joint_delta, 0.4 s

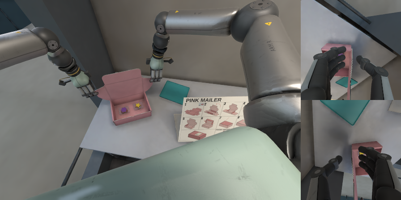R joints 102 33 -112 82 -68 16 -36, 614 -192 214, 2 14 -99, -100 5 -1, 42, tips 0 -32 145, 23 28 147, 0 28 147, -23 28 147. L joints 100 30 -110 81 -71 15 -39, 611 175 213, 0 -13 -99, 100 -1 0, 27, tips 0 23 144, 23 -21 146, 0 -22 146, -23 -22 146. Torso joints 799. Base. Head -17 56. Camera 125 -21 733, 53 -16 -83, -30 -96 0

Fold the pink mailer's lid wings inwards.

R471465504482517483520483t500508499i500492499m500492500r500492499 L470471507492518480534496t500497499i500502500m500502500r500501500 B500500500 E501500
